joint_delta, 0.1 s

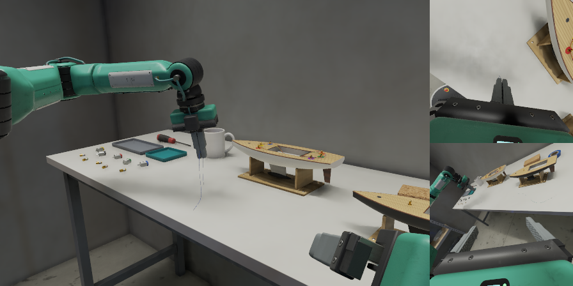R joints 44 21 -21 97 -88 87 -15, 608 -66 975, -2 90 -43, 89 -18 -42, 110. L joints 80 97 -78 118 -96 86 103, 423 558 909, 13 10 -99, 98 -15 12, 1. Torso joints 537. Camera 477 -300 1153, -2 97 -25, 100 1 -4

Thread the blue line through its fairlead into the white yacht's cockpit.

L476496483443499473450504
